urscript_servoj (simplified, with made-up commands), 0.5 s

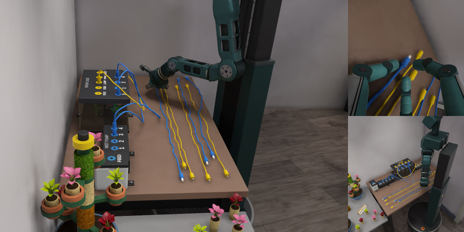R joints 62 -23 110 4 -42 89, 154 -318 819, -28 -77 -57, -91 2 41, 28, tips 0 -22 152, 19 11 153, -19 11 152. Torso joints 722. Base. Camera 954 1228 1529, -46 -77 -45, -88 47 8
servoj([1.0815, -0.4043, 1.9241, 0.0667, -0.7313, 1.5541])
rq_move(207)
set_thumb([0.000, -0.022, 0.152])
set_index([0.019, 0.011, 0.153])
set_middle([-0.019, 0.011, 0.152])
set_torso([0.722])
set_base([0.000, 0.000, 0.0000])

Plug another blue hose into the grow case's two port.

servoj([1.2350, -0.3488, 1.8155, 0.2474, -0.7039, 1.2982])
rq_move(206)
set_index([0.019, 0.011, 0.152])
set_middle([-0.020, 0.012, 0.152])
set_base([0.000, 0.000, 0.0003])
